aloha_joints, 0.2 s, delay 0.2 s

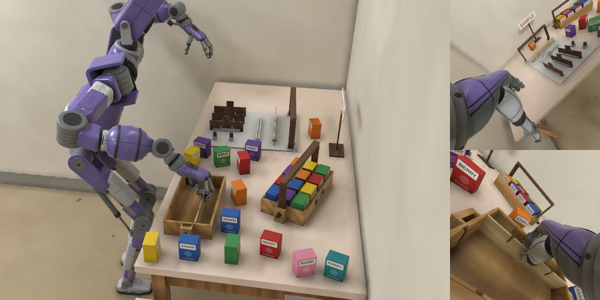R joints 127 115 -120 119 43 -35 33, 371 -520 50, 15 -19 -97, 97 -14 18, 0, tips 16 44 123, 24 57 126, 2 57 127, -10 40 66. L joints 98 113 -59 131 106 -60 -2, 343 362 225, 0 0 -100, -92 39 0, 96, tips 15 12 123, 21 -106 124, 4 -106 125, -13 -107 122. Torso joints 433. Base. Camera 403 -1852 1064, 3 85 -53, 100 -3 0
[1.718, 1.964, -1.033, 2.280, 1.851, -1.046, -0.044, 1.00, 0.015, 0.012, 0.123, 0.021, -0.106, 0.124, 0.004, -0.106, 0.125, -0.013, -0.107, 0.122, 2.220, 2.014, -2.087, 2.072, 0.753, -0.610, 0.568, 0.00, 0.016, 0.044, 0.123, 0.024, 0.057, 0.126, 0.002, 0.057, 0.127, -0.010, 0.040, 0.066, 0.433, 0.000, 0.000, 0.000]

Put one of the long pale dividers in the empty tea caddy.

[1.716, 1.963, -1.035, 2.280, 1.848, -1.044, -0.043, 1.00, 0.015, 0.012, 0.123, 0.021, -0.106, 0.124, 0.004, -0.106, 0.125, -0.013, -0.107, 0.122, 2.236, 2.009, -2.123, 2.061, 0.725, -0.596, 0.585, 0.00, 0.018, 0.057, 0.118, 0.021, 0.045, 0.121, 0.003, 0.050, 0.123, -0.010, 0.040, 0.066, 0.433, 0.000, 0.000, 0.000]
